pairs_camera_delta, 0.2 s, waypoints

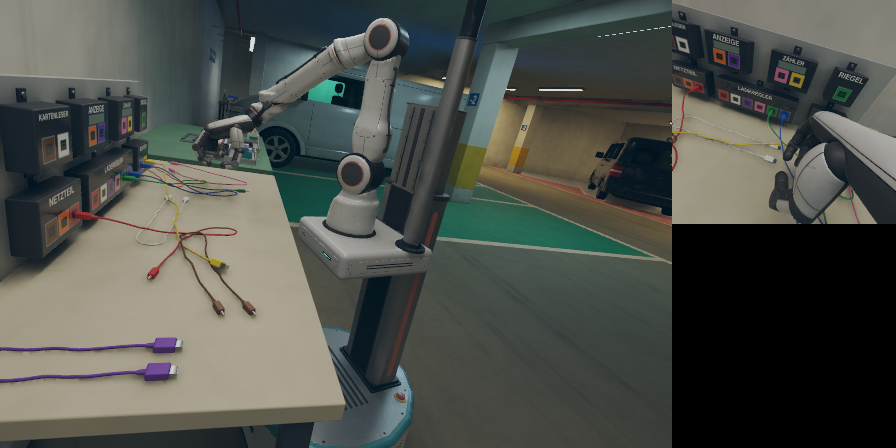R -373 -173 1096, -17 98 -5, -96 -18 -24, 10, tips 24 44 154, 25 89 157, 9 62 105, -14 57 94, -30 55 85. Base. Camera 1210, 18 -93 -31

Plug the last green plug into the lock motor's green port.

position x=+10 y=-3 z=+15 rotation rx=+3.8 ry=-13.9 rz=-6.6 grip=-1 thumb thumb_x=+0 thumb_y=+0 thumb_z=+0 index index_x=+0 index_y=+0 index_z=+0 middle middle_x=+0 middle_y=+0 middle_z=-1 ring ring_x=+0 ring_y=+0 ring_z=+0 little little_x=+0 little_y=+0 little_z=+0 | base forward=+0 left=+0 turn_left=+0.0
